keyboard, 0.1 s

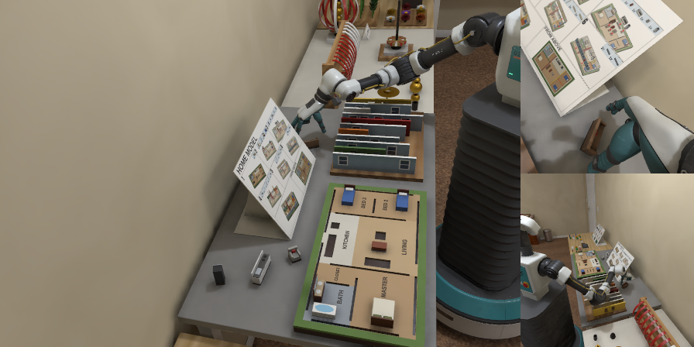R 71 1009 1482, 0 100 0, -99 0 -16, 96, tips 15 -10 124, 24 103 125, 7 103 126, -10 40 66, -22 39 60. Base. Camera 1078, -7 62 78, 99 12 0

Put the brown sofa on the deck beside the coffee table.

-
